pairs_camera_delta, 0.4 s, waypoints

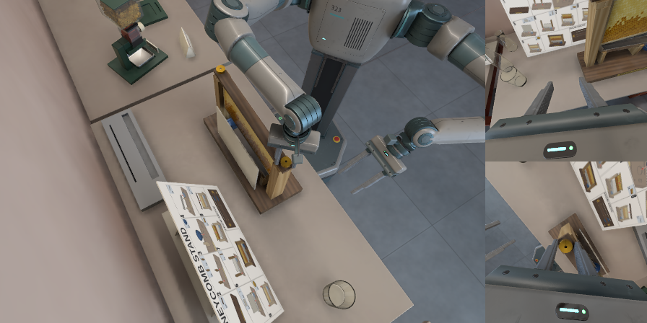R 132 0 927, -1 42 91, -98 -19 8, 41. L 353 65 1013, -63 58 51, -41 -81 42, 66. Base. Camera 1178, 1 -42 -91

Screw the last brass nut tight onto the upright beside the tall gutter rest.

R: position x=+0 y=+0 z=+0 rotation rx=+0.9 ry=-25.8 rz=-55.1 | L: position x=+0 y=+0 z=+0 rotation rx=+0.0 ry=+0.1 rz=+0.0 | base forward=+0 left=+0 turn_left=+0.0
